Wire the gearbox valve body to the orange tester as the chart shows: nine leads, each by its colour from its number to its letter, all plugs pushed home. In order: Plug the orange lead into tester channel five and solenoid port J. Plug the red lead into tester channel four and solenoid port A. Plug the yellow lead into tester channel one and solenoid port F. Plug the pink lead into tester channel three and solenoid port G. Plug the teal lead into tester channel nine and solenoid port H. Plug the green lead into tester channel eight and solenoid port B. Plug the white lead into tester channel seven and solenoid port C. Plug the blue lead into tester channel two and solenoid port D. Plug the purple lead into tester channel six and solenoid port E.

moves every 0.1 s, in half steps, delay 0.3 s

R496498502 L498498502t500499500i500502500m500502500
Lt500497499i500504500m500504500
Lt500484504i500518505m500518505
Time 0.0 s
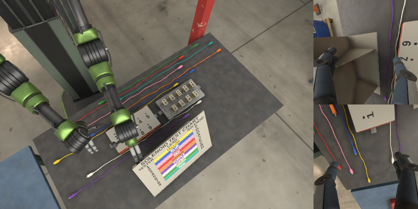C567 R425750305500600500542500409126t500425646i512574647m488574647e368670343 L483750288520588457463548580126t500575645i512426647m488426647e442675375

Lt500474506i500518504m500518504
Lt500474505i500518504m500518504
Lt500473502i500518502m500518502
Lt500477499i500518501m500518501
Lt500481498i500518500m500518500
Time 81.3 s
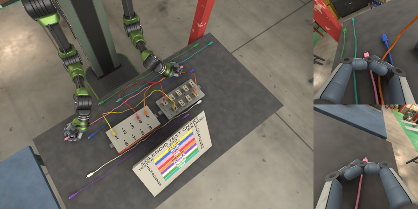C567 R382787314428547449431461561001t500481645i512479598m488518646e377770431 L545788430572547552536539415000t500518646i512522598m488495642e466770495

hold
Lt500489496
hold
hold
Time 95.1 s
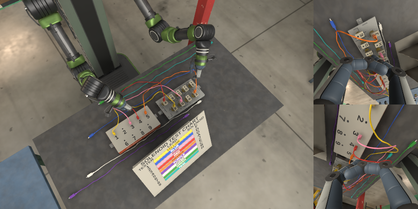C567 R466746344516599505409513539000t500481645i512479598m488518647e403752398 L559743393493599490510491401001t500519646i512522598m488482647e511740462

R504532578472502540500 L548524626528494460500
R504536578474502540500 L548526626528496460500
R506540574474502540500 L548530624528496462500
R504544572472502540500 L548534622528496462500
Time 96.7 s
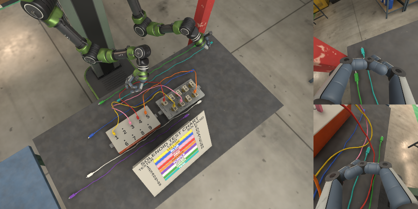C567 R467776384438561452423464553000t500481645i512479598m488518647e409763437 L591769468565561546531534411001t500519646i512522598m488482647e485767496

R498520504492502506500 L500528512506500490500
hold
hold
hold
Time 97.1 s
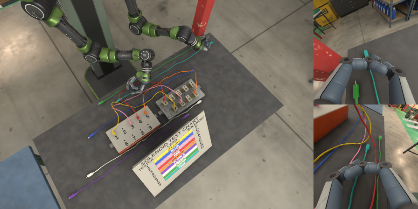C567 R468783386430548447429461558000t500481645i512479598m488518647e409763440 L594780474571548551535539415001t500519646i512522598m488482647e476770501

hold
L498498500
hold
R496498500
L498496498
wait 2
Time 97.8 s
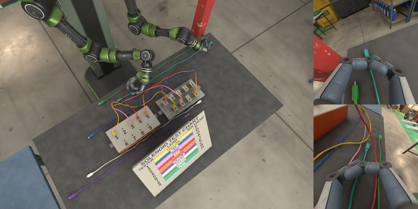C567 R467784386430547447429462559000t500481645i512479598m488518647e410763440 L594781475572547551536539415001t500519646i512522598m488482647e475770502

hold
R490500494 L502502504
R482500488500502500500 L506506508
R470502478 L516514514
R460502470 L522520518
R452504464500504500500 L528526522
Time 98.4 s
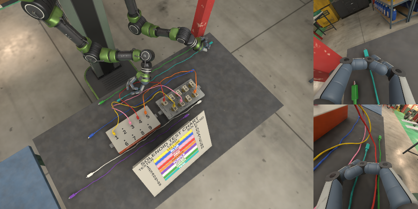C567 R467784385430547447429462559000t500481645i512479598m488518647e409763440 L594781475572547551536539415001t500519646i512522598m488482647e475770502

R448504460 L528528522
R448504460500504502500 L524524520500498500500
R448504460500504502500 L518518514
R456502468
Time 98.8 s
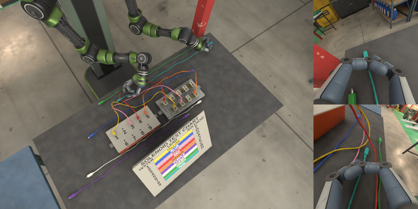C567 R461785380429547448430461560000t500481645i512479598m488518647e405765439 L598785477572547552536539415001t500519646i512522598m488482647e476770502

R464502474
R478504486 L498500502
R486506494
R492506504
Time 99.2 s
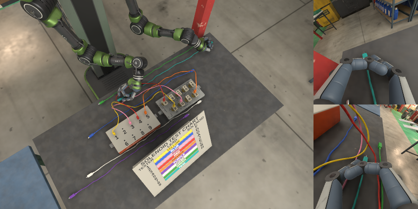C567 R454785375428547449432461561000t500481645i512479598m488518647e401766438 L601788480571547552537539415000t500519646i512522598m488482647e478770502

R492504506
Lt500500499
hold
R498502500
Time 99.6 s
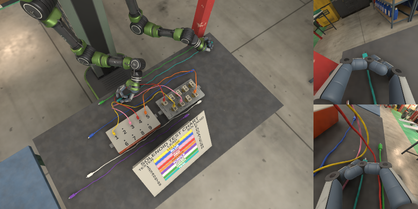C567 R452786373428547449432461562000t500481645i512479598m488518647e398767438 L601788480571547552536539415000t500519646i512522598m488482647e478770502

R500502498 Lt500501501
Lt500502502
hold
Lt500503502
